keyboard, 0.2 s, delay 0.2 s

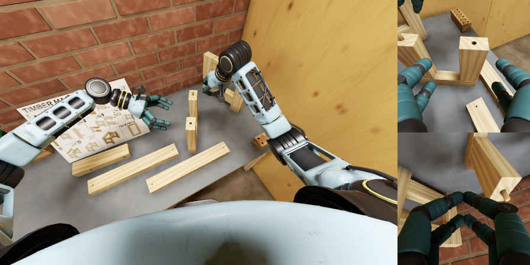R 54 417 462, -20 88 42, -98 -17 -11, 0, tips 19 -7 129, 19 6 129, -19 6 130, -19 -6 129. L -126 426 333, 85 53 0, 1 -1 -100, 83, tips 19 50 131, 19 -50 131, -19 -49 132, -19 50 131. Base. Camera 1448, 0 86 51, 100 0 0

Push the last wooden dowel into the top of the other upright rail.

R> d40 f20 s12 e4 z18
